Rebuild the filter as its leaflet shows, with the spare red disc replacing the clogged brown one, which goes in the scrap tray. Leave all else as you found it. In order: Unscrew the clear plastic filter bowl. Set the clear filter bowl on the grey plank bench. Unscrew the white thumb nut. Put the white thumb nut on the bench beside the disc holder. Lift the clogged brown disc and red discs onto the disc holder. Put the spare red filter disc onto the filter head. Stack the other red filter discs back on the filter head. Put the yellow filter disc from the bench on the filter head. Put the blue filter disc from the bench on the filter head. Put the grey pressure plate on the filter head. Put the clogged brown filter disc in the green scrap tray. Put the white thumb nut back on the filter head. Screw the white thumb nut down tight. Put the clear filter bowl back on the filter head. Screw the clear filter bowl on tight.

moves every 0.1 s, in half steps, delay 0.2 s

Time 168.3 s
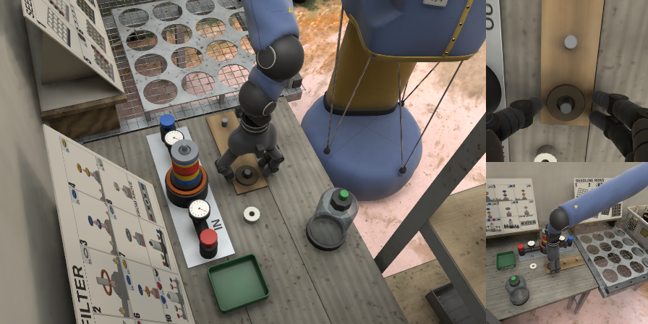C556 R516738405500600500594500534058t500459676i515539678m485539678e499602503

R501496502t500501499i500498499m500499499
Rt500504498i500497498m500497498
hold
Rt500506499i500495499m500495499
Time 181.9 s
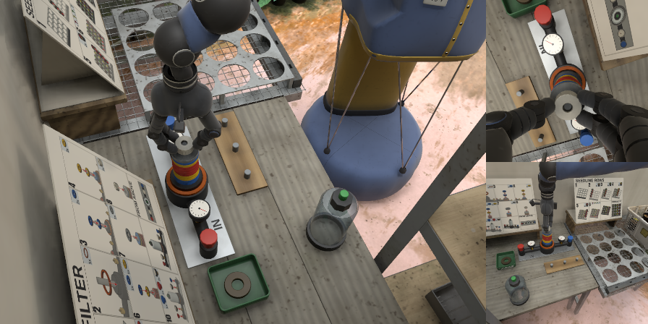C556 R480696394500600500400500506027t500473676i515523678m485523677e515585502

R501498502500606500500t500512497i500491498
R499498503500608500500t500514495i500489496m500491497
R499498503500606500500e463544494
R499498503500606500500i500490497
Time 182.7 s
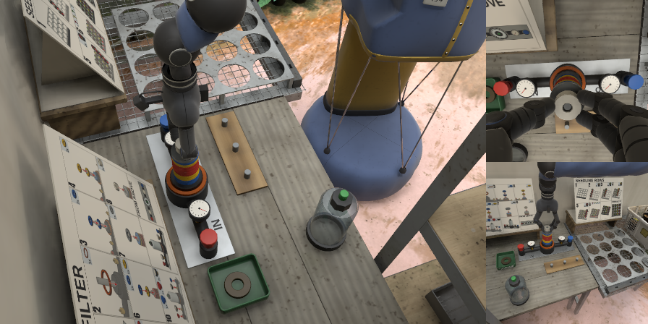C556 R480697394500600500496500600027t500473676i515522678m485523677e502598504

R498496505500602500500
R498496505500602500500
R500496504501600502500
R501496506501594502500
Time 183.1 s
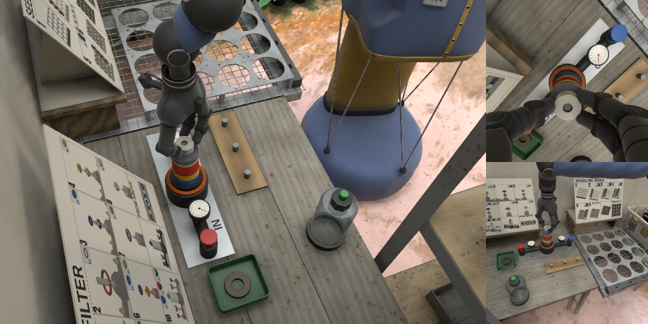C556 R480697394500600500565500576027t500473676i515523678m485523677e497604504

R501496506500590500500e499506489
R501496506500592500500
R503496505500598500500
R503498505500600500500e492516488
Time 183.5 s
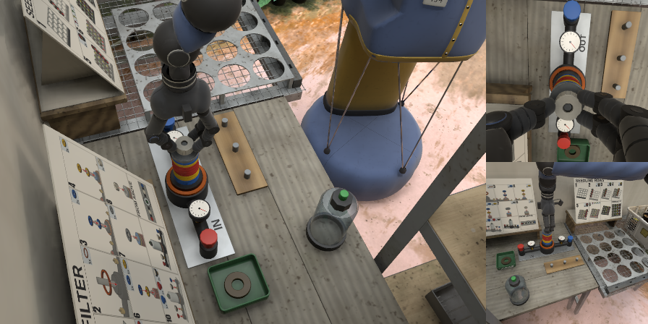C556 R479697394500600500598500518027t500473676i515523678m485523677e496606504

R503496505502598499500
R503496505502596499500e501504488
R503496505501596502500e503502492
R505496504501596502500e503502492
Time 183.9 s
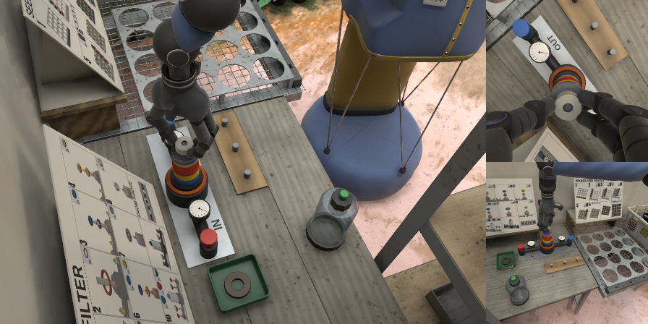C556 R479697395501600500586499448027t500474676i515523678m485524677e494607504

R505496504500596500500e502504490
R504496503500596500500e502504490
R504496503500598500500e502504490
R504496503500596500500
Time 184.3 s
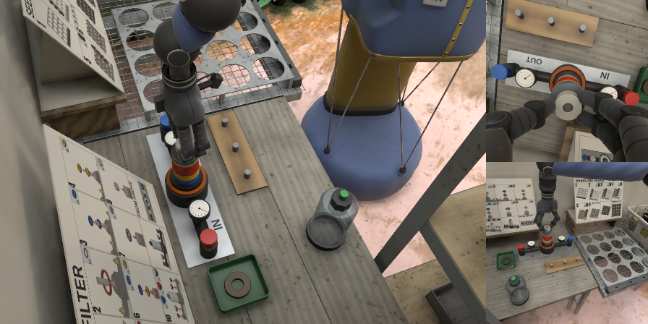C556 R480697395500600500531500405027t500474676i515523678m485524677e494607504

R504496503500596500500e501504488
R503496501500596500500e504500487
R503496501501596502500e503502487
R503496501500596500500e501504488
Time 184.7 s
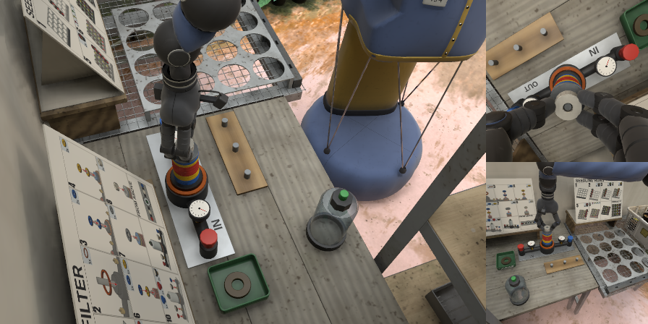C556 R480697395500600500462500408027t500474676i515523678m485524677e495607504

R503496501500594500500
R501496502500566500500e501506488
hold
hold
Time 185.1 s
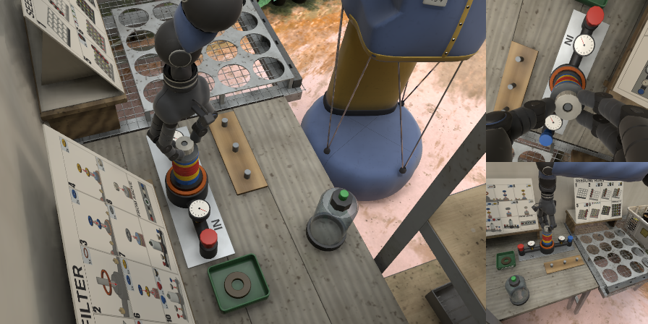C556 R480697395500600500415500447027t500473676i515523678m485523677e494608504

R501496502500500500500
hold
Rt500512496i500491497m500492498
R503496501500496500500t500505499i500496499m500497499
R503496501500494500500t500499500i500501500m500501500e509492491
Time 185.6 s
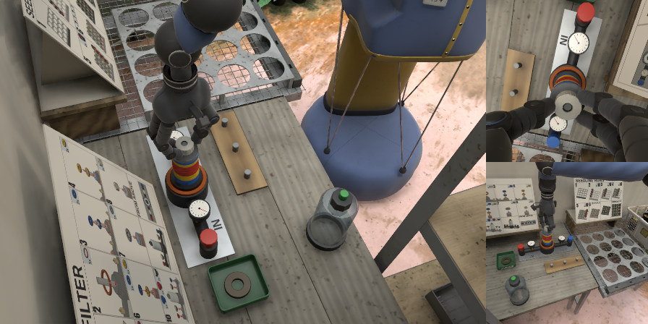C556 R480697395500600500414500449027t500473676i515523678m485523677e495607504

R501496502500488500500t500498500i500502500m500502500e518480491
R501496502500478500500t500497500i500503500m500503500
R502498504500452500500t500497500i500504500m500504500e504498494
R502498504499422498500t500493500i500509500m500508500
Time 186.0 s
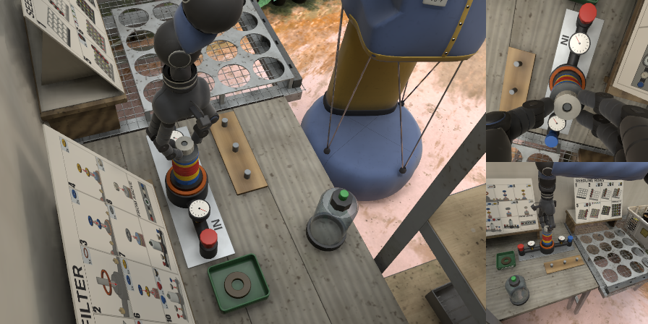C556 R480697394500600500417500444031t500471676i515524678m485525677e497604503

R502498504499404498500t500496500
R504496503498400501500
R503494501498398501500m500502501
R501496502500396500500m500501501
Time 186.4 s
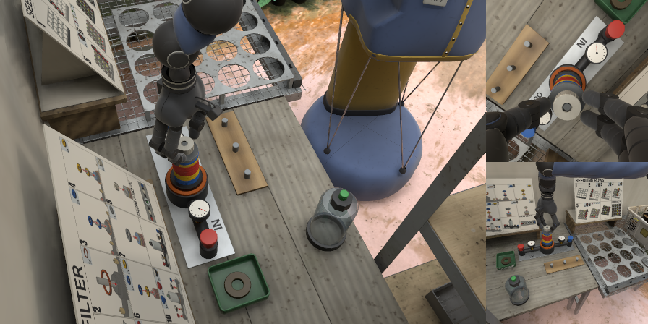C556 R480697394501600500461500408045t500465676i515533678m485532677e499600504

R501496502500396500500t500499500
R502498504500396500500
R502496504498394501500
R502496504498394501500e531472491
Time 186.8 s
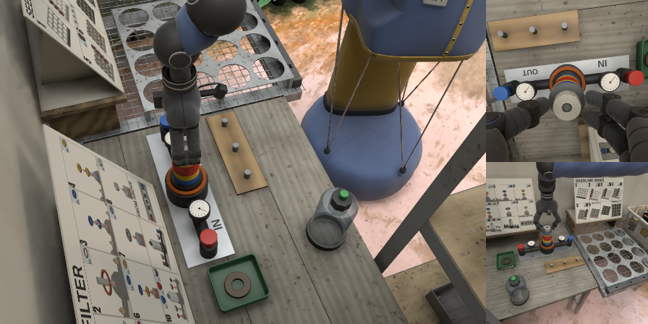C556 R480697394500600501535501407046t500465676i515534678m485534678e505594503

R502496504500396500500
R501496502500396500500
R501496502499394498500
R502496504497396499500
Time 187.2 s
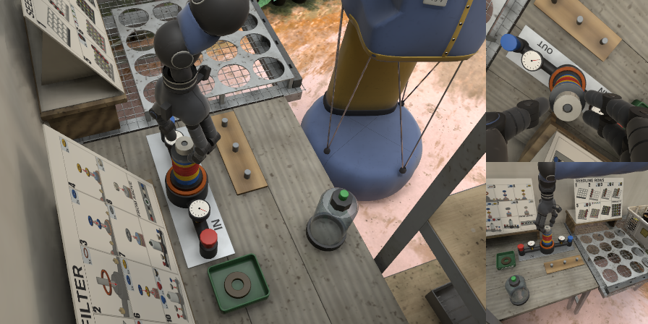C556 R480697395500600501591500458047t500464676i515534678m485534678e513587502

R504496503497396499500
R502496504498394501500
R503496501498394501500
R503496501498396501500
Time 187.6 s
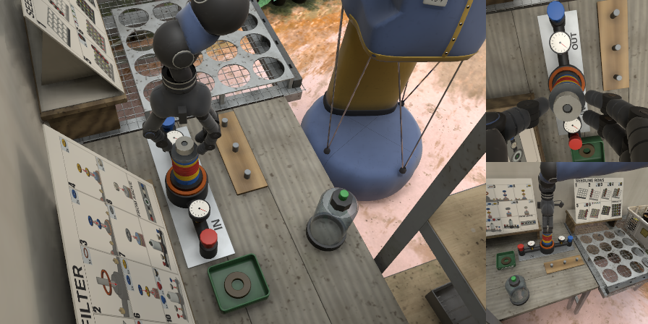C556 R480697395500600500594499534047t500464676i515534678m485534678e521581500

R502498504500398500500e528488484
R502496504500402500500e510498488
R501496502497404499500e496506493
R501496502497404499500e494508496
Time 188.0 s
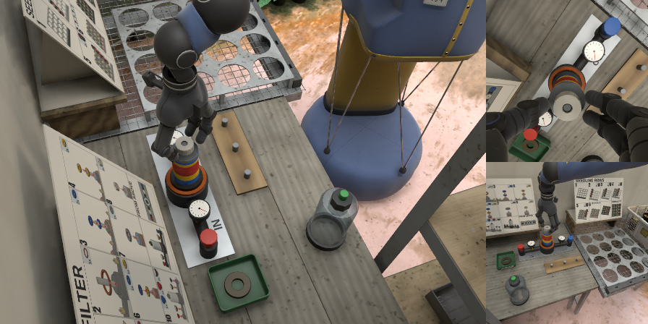C556 R480698395500600501545499589047t500464676i515534678m485534678e527577498

R502496504500406500500e495510494
R504496503500406500500e494508492
R503496501500412500500e494508492
R501496502500444500500
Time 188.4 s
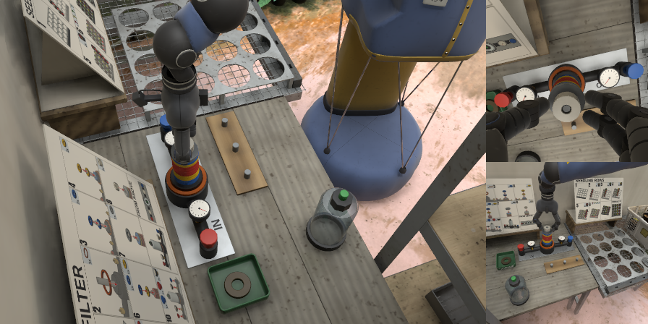C556 R480697395500600500476500597047t500464676i515534678m485534678e527577499

R501496502500478500500
hold
hold
R502496504498504501500t500503501i500496500m500495500e483514497
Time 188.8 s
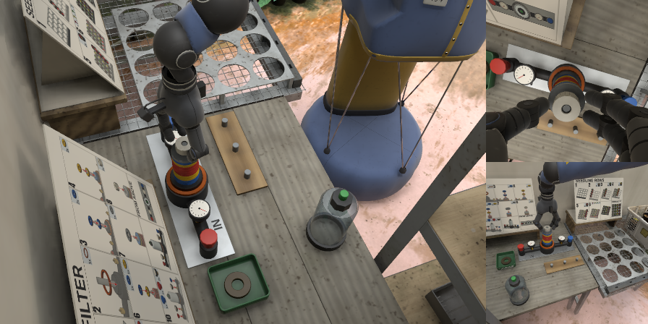C556 R480697394500600500445500583047t500464676i515534678m485534678e528577498

Rt500511501i500488500m500487500e478516500
R502496504500506500500t500512500i500488500
R504496503500512500500t500503499i500498499m500497499e479518495
R504496503500548500500t500505497i500499498m500499498
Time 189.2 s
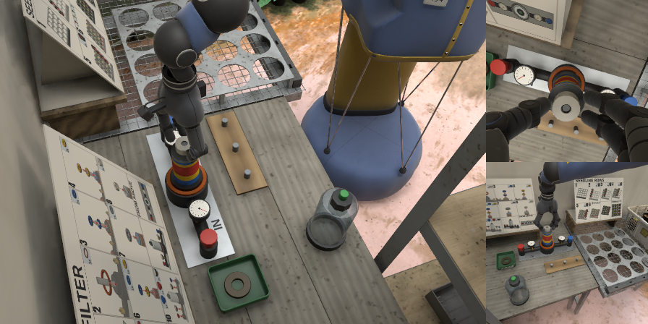C556 R479697395500600500446500584034t500470677i515527678m485526679e525578499

R502496504500584500500t500510496i500496498m500494497
R501496502500604500500t500514495i500492497m500492497
R501496502500608500500t500513496i500493498
R502496504502608499500t500514496i500492498m500491498
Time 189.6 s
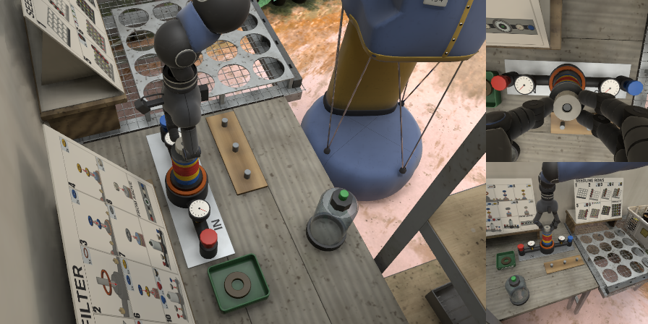C556 R480697394500600500486500599029t500472676i515524677m485523677e518583502

R502496504502606499500
R502496504503606501500
R502496504501604502500i500492498
R502496504500598500500
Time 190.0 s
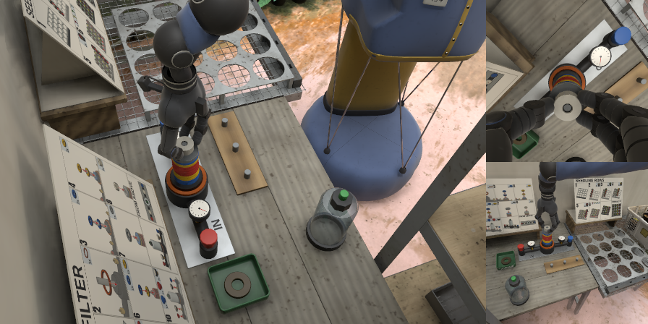C556 R480697394500600500561500580028t500473676i515523677m485523677e510590503

R503496505500590500500e478528491
R502496504502590499500
R504496503503598501500
R502496504500604500500
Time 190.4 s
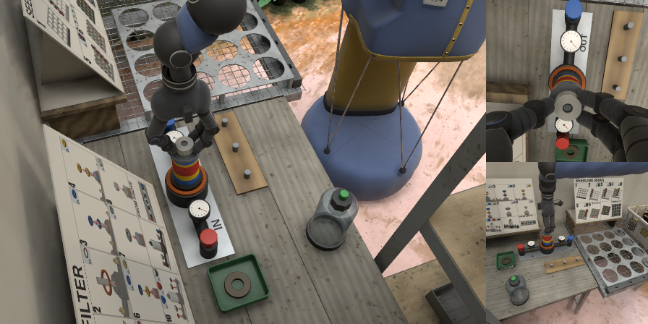C556 R480697394500600500598500521028t500473676i515523677m485523678e504595504

R503496505500604500500
R503496505500602500500
R504496503503602501500
R504496503502602499500
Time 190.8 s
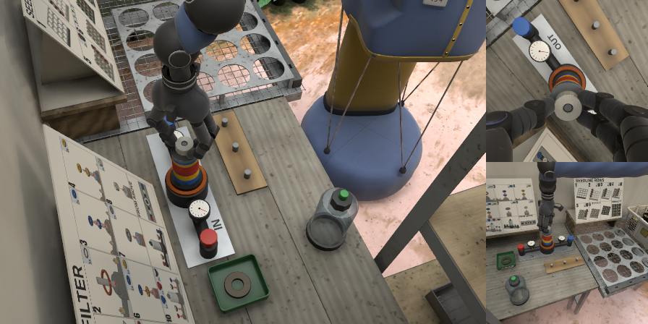C556 R479697395500600499586500448027t500473676i515524677m485524678e498601505

R504496503500600500500
R504496503500600500500
R503496501501600502500
R503496501502598499500e497514486
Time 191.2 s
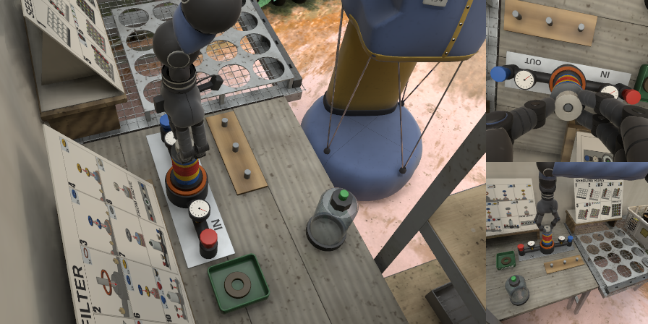C556 R480698395500600500528500404027t500474676i515524677m485524678e495607505

R503496501500596500500e501506488
R501496502500596500500e500504491
R501496502500598500500e500506491
R501496502500598500500e500506491
